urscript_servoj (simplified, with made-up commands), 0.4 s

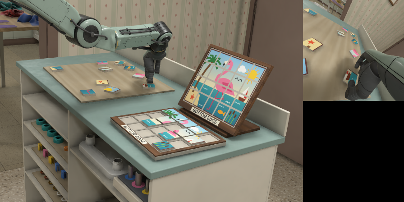R joints -32 47 44 32 -71 -61, 622 480 38, -1 0 -100, 2 100 0, 29, tips 22 23 128, 22 90 130, 8 53 89, -14 48 80. Torso joints 697. Base. Camera 377 -1286 611, 14 93 -35, 99 -12 7
servoj([-0.5669, 0.8175, 0.7632, 0.5601, -1.2422, -1.0689])
rq_move(191)
set_thumb([0.022, 0.023, 0.128])
set_index([0.022, 0.090, 0.130])
set_middle([0.008, 0.053, 0.089])
set_ring([-0.014, 0.048, 0.080])
set_torso([0.697])
set_base([0.000, 0.000, 0.0000])

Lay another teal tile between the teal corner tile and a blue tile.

servoj([-0.5669, 0.8113, 0.7481, 0.5613, -1.2183, -1.0853])
rq_move(190)
set_index([0.021, 0.090, 0.130])
set_middle([0.007, 0.053, 0.089])
set_ring([-0.014, 0.048, 0.079])
